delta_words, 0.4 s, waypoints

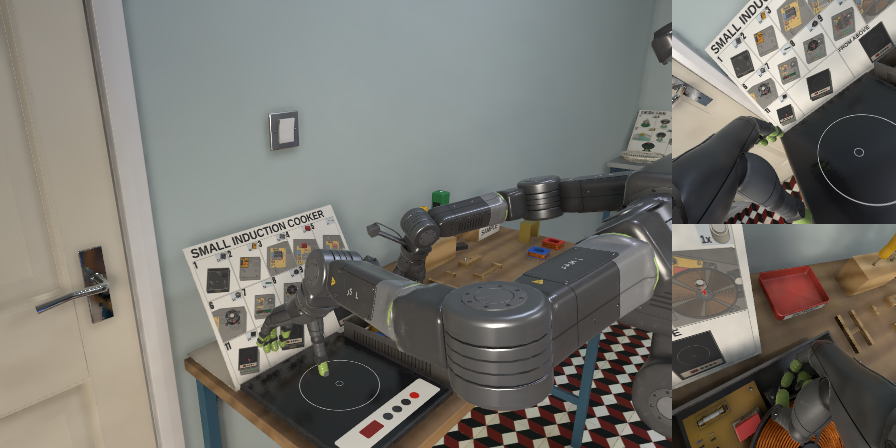R 132 575 1076, -23 92 -31, 11 35 93, 0, tips 18 35 106, 19 54 107, 7 44 66, -10 42 59, -21 40 54. L -71 493 749, 0 100 0, 70 0 -71, 96, tips 15 12 123, 21 -106 124, 4 -106 125, -13 -107 122, -28 -104 102. Base. Camera 627, -1 32 95, 100 2 0

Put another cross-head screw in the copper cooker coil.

R up 3 tipaway 0 open 1t501504498i501497500m500500501r499500500l500500500 L right 0 tipaway 0
